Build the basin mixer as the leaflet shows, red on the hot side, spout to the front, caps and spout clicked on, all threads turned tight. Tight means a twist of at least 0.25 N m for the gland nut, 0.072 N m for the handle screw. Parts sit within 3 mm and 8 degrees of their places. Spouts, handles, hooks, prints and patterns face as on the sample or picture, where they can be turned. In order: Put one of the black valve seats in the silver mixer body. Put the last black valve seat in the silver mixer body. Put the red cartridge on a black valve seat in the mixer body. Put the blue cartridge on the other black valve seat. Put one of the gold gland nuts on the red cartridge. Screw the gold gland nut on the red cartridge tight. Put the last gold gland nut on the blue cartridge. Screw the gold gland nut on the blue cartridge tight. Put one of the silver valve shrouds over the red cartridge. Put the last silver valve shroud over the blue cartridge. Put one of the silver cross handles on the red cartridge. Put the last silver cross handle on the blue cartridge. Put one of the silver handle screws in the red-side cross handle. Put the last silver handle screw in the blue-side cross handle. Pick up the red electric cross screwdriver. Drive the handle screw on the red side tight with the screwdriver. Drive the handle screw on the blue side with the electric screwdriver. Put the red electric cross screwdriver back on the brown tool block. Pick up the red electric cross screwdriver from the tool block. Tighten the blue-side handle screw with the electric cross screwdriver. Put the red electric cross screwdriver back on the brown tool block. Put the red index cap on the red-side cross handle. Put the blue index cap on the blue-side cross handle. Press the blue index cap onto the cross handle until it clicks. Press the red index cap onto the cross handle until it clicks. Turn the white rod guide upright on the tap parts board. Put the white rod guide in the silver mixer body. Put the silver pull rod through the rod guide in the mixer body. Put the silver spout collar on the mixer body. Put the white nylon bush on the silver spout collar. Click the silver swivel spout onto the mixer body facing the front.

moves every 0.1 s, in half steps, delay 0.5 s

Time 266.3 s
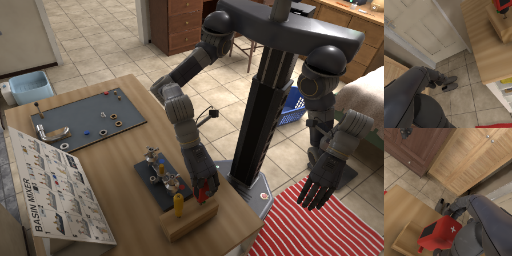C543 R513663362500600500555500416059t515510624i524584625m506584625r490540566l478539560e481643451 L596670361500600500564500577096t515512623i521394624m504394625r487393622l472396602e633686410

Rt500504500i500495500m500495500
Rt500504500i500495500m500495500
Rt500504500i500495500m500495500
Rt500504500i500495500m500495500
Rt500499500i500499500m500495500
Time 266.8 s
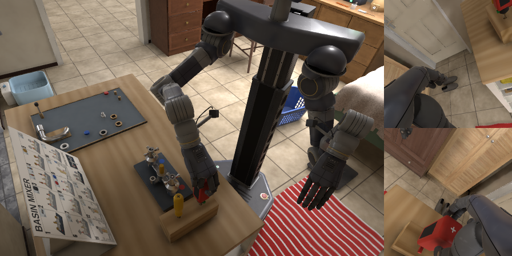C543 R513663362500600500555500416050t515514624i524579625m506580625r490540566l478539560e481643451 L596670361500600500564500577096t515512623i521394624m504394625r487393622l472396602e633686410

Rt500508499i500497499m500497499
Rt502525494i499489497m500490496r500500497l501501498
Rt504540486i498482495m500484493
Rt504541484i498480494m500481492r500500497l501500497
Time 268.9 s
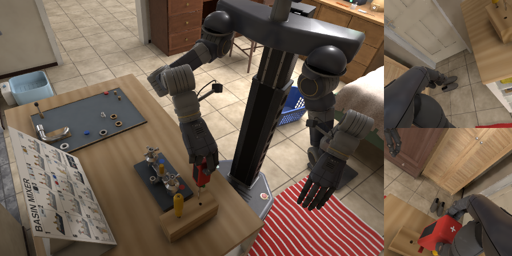C543 R509637366500600500544500410035t515521624i524571625m507571625r490542556l478542551e477629450 L597670361500600500564500577096t515512623i521394624m504394625r487393622l472396602e633686410

R474518522
R490520510502502500500
R499510504
hold
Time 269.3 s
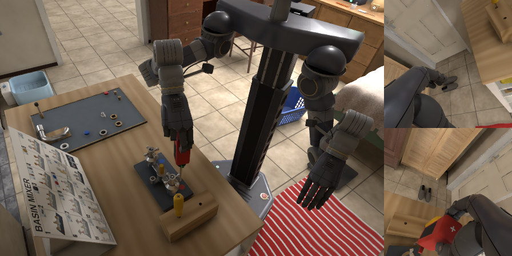C543 R494630377500600500519500402035t515521624i524571625m507571625r490543556l478542551e468628461 L596670362500600500564500577096t515512623i521394624m504394625r487393622l472396602e633686410

hold
hold
R501502504498500500500
R501508506
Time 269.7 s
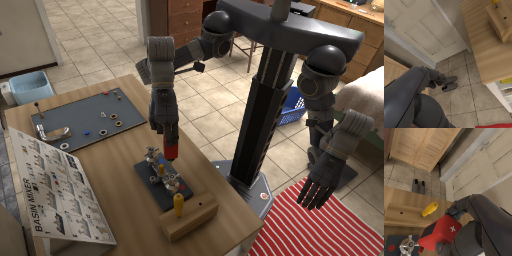C543 R488634381500600501511501401035t515521624i524571625m507571625r490543556l478542551e466631464 L596670361500600500564500577096t515512623i521394624m504394625r487393622l472396602e633686410

R501506506
R501502504
R502504502
R502506502
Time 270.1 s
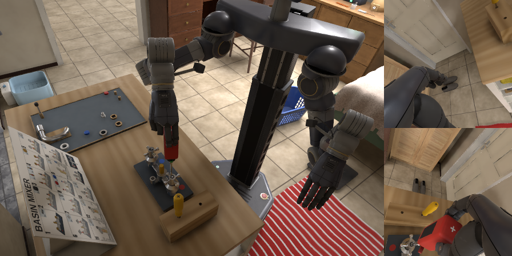C543 R489634381500600501512501401035t515521624i524571625m507571625r490543556l478542551e466631464 L596670361500600500564500577096t515512623i521394624m504394625r487393622l472396602e633686410

R501506504
hold
hold
hold
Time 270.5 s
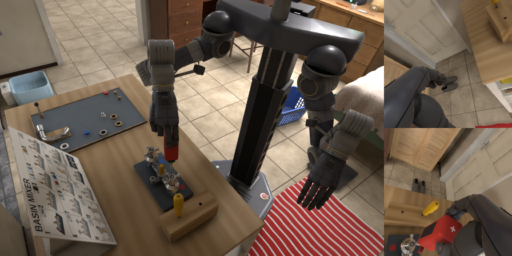C543 R489635382500600500511500401035t515521624i524571625m507571625r490543556l478542551e466633465 L596670361500600500564500577096t515512623i521394624m504394625r487393622l472396602e633686410

hold
hold
hold
hold
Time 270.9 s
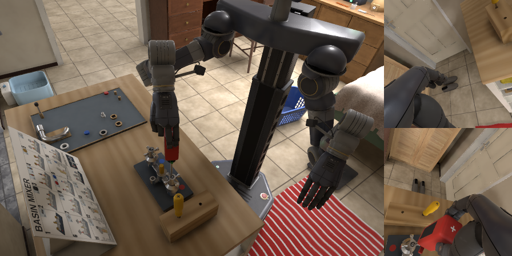C543 R489636382500600500512500401035t515521624i524571625m507571625r490543556l478542551e466633465 L596670362500600500564500577096t515512623i521394624m504394625r487393622l472396602e633686410

hold
hold
hold
R500506502
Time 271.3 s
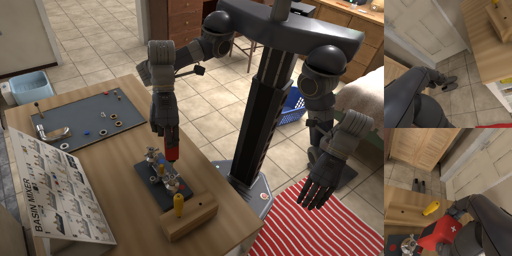C543 R489636382500600500512500401035t515521624i524571625m507572625r490543556l478542551e466633465 L596670362500600500564500577096t515512623i521394624m504394625r487393622l472396602e633686410

R500508502t506541484
R501510504
R499512504
R498512502
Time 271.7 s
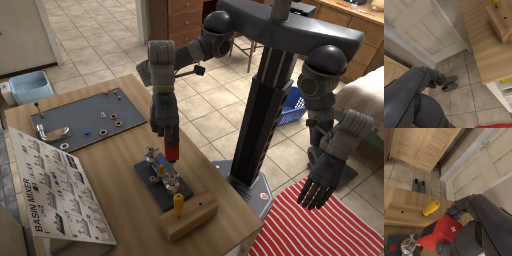C543 R489636382500600500512500401035t515521624i524571625m507571625r490543556l478542551e466633465 L596670362500600500564500577096t515512623i521394624m504394625r487393622l472396602e633686410

hold
hold
hold
hold
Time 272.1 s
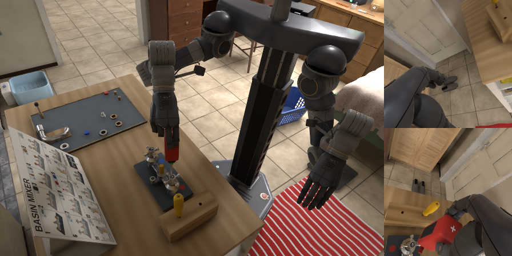C543 R489636382500600499512499401035t516521624i524571625m507571625r490543556l478542551e466633465 L596670362500600500564500577096t515512623i521394624m504394625r487393622l472396602e633686410

R499512504
hold
hold
hold
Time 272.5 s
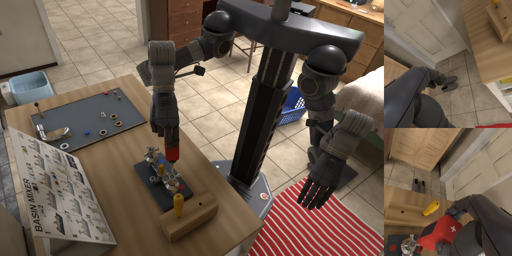C543 R489636382500600500512500401035t516521624i524571625m507571625r490543556l478542551e466633465 L596670362500600500564500577096t515512623i521394624m504394625r487393622l472396602e633686410

R500512500
R500512502
hold
hold
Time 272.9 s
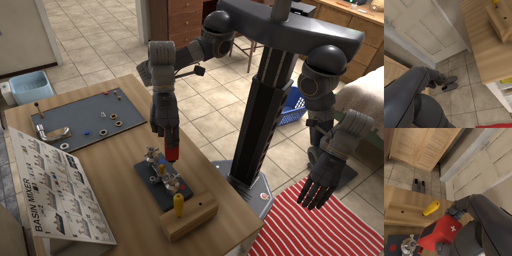C543 R489636382500600500512500401035t516521624i524571625m507571625r490543556l478542551e466633465 L596670362500600500564500577096t515512623i521394624m504394625r487393622l472396602e633686410

hold
hold
R500512502
hold
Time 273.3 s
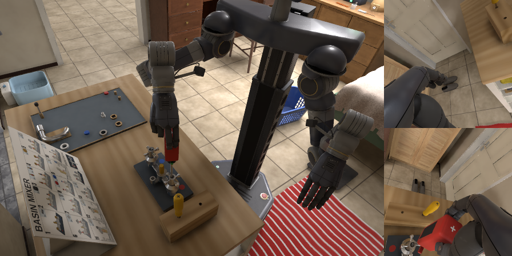C543 R489636382500600499512499401035t516521624i524571625m507571625r490543556l478542551e466633465 L596670362500600500564500577096t515512623i521394624m504394625r487393622l472396602e633686410

hold
R498512502
hold
hold
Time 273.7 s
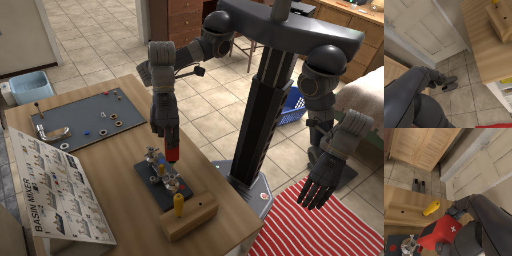C543 R489636382500600499512499401035t516521624i524571625m507571625r490543556l478542551e466634465 L596670362500600500564500577096t515512623i521394624m504394625r487393622l472396602e633686410

R500508502
R499506504
Rt504541484i498479494
hold
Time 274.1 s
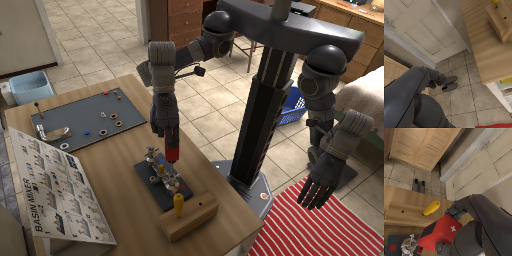C543 R489637382500600500512500401035t516521624i524571625m507571625r490543556l478542551e466634465 L596670362500600500564500577096t515512623i521394624m504394625r487393622l472396602e633686410

R500504502
hold
hold
hold
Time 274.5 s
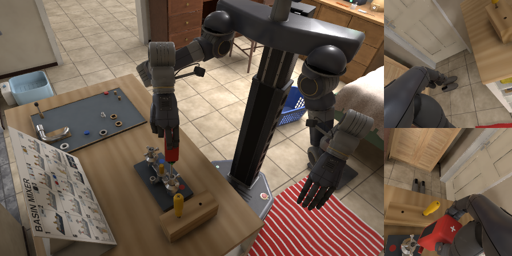C543 R489637382500600500512500401035t516521624i524571625m507571625r490543556l478542551e466634465 L596670362500600500564500577096t515512623i521394624m504394625r487393622l472396602e633686410

hold
R501504504
hold
hold
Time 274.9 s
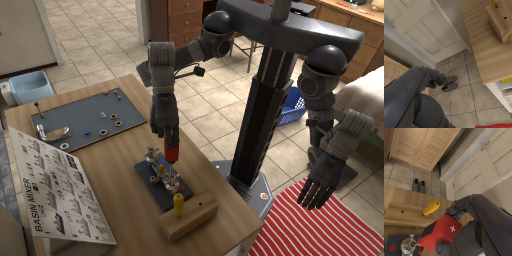C543 R489637382500600500512500401035t516521624i524571625m507571625r490543556l478542551e466634465 L596670362500600500564500577096t515512623i521394624m504394625r487393622l472396602e633686410

hold
hold
hold
hold
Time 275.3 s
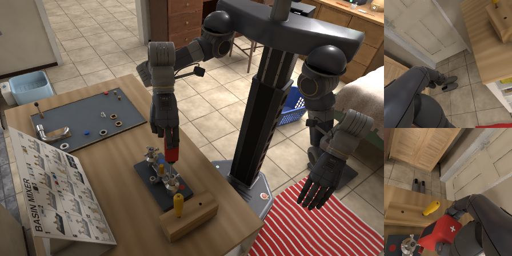C543 R489637382500600500512500401035t516521624i524571625m507571625r490543556l478542551e466634465 L596670362500600500564500577096t515512623i521394624m504394625r487393622l472396602e633686410

hold
hold
hold
hold
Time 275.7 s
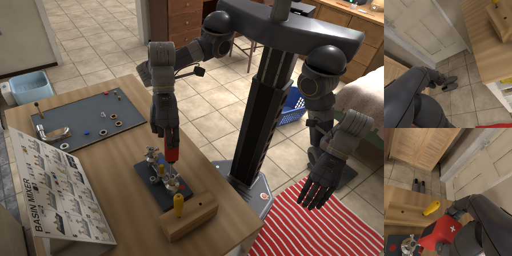C543 R489637382500600500512500401035t516521624i524571625m507571625r490543556l478542551e466634465 L596670362500600500564500577096t515512623i521394624m504394625r487393622l472396602e633686410

hold
hold
hold
hold
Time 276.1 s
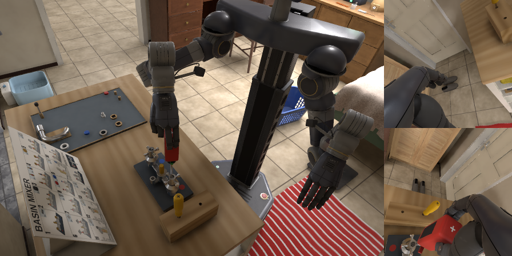C543 R489637382500600500512500401035t516521624i524571625m507571625r490543556l478542551e466634465 L596670362500600500564500577096t515512623i521394624m504394625r487393622l472396602e633686410

hold
hold
hold
hold
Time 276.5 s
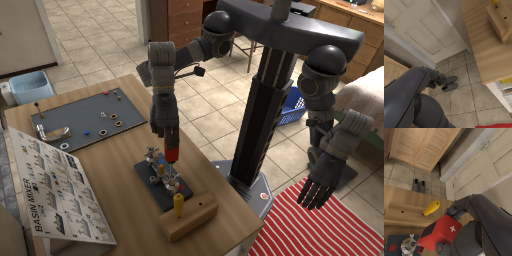C543 R489637382500600500512500401035t516521624i524571625m507571625r490543556l478542551e466634465 L596670362500600500564500577096t515512623i521394624m504394625r487393622l472396602e633686410

hold
hold
hold
hold
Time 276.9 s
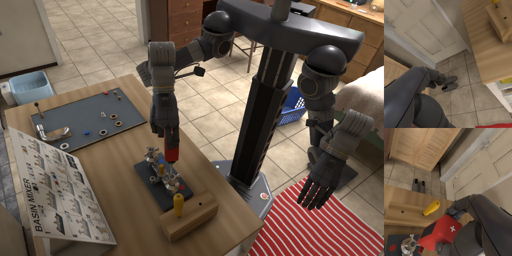C543 R489637382500600500512500401035t516521624i524571625m507571625r490543556l478542551e466634465 L596670362500600500564500577096t515512623i521394624m504394625r487393622l472396602e633686410

hold
hold
hold
hold
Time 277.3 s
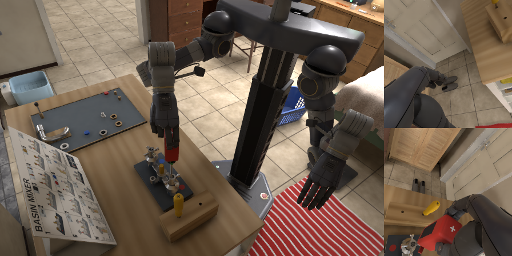C543 R489637382500600500512500401035t516521624i524571625m507571625r490543556l478542551e466634465 L596670362500600500564500577096t515512623i521394624m504394625r487393622l472396602e633686410

hold
hold
hold
hold
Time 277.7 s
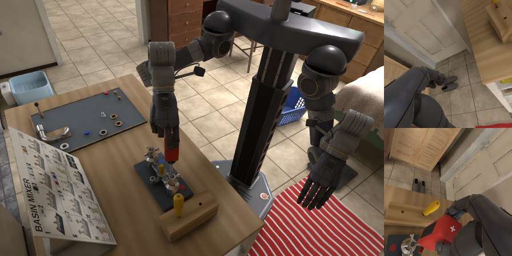C543 R489637382500600500512500401035t516521624i524571625m507571625r490543556l478542551e466634465 L596670362500600500564500577096t515512623i521394624m504394625r487393622l472396602e633686410

hold
hold
hold
hold
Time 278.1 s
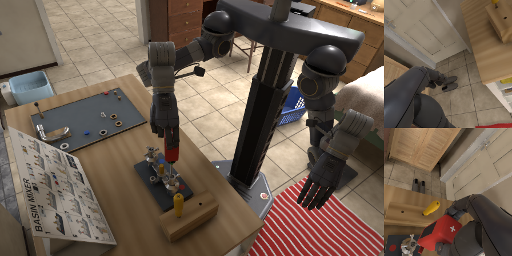C543 R489637382500600500512500401035t516521624i524571625m507571625r490543556l478542551e466634465 L596670362500600500564500577096t515512623i521394624m504394625r487393622l472396602e633686410

R500506502
hold
hold
hold
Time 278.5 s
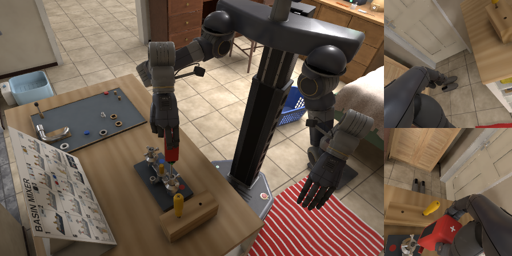C543 R489637382500600500512500401035t516521624i524571625m507571625r490543556l478542551e466634465 L596670362500600500564500577096t515512623i521394624m504394625r487393622l472396602e633686410

hold
hold
hold
hold
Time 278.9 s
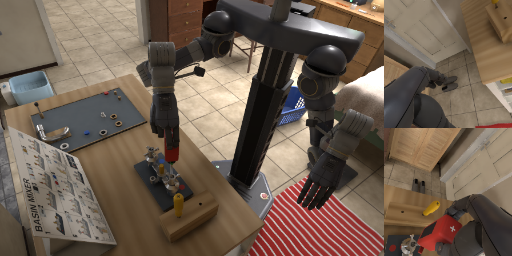C543 R489637382500600500512500401035t516521624i524571625m507571625r490543556l478542551e466634465 L596670362500600500564500577096t515512623i521394624m504394625r487393622l472396602e633686410

hold
hold
hold
hold
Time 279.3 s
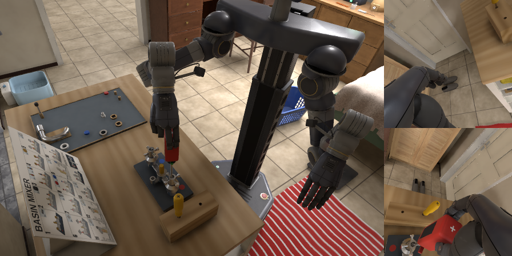C543 R489637382500600500512500401035t516521624i524571625m507571625r490543556l478542551e466634465 L596670362500600500564500577096t515512623i521394624m504394625r487393622l472396602e633686410

hold
hold
hold
hold
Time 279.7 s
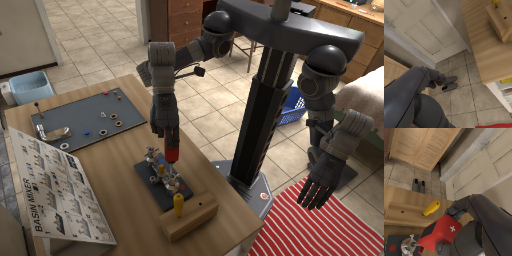C543 R489637382500600500512500401035t516521624i524571625m507571625r490543556l478542551e466634465 L596670362500600500564500577096t515512623i521394624m504394625r487393622l472396602e633686410

hold
hold
hold
hold
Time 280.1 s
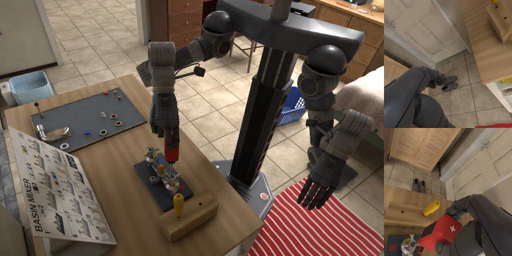C543 R489637382500600500512500401035t516521624i524571625m507571625r490543556l478542551e466634465 L596670362500600500564500577096t515512623i521394624m504394625r487393622l472396602e633686410

hold
hold
hold
hold
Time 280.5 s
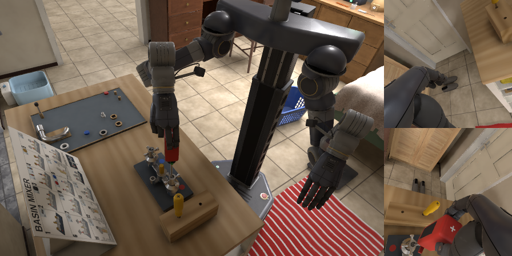C543 R489637382500600500512500401035t516521624i524571625m507571625r490543556l478542551e466634465 L596670362500600500564500577096t515512623i521394624m504394625r487393622l472396602e633686410

hold
hold
hold
hold
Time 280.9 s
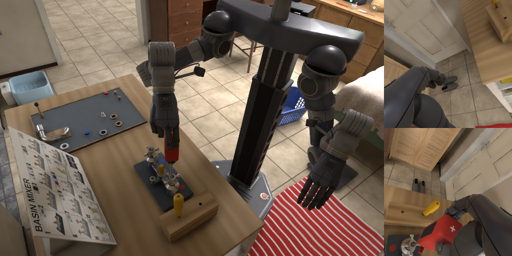C543 R489637382500600500512500401035t516521624i524571625m507571625r490543556l478542551e466634465 L596670362500600500564500577096t515512623i521394624m504394625r487393622l472396602e633686410

hold
hold
hold
hold
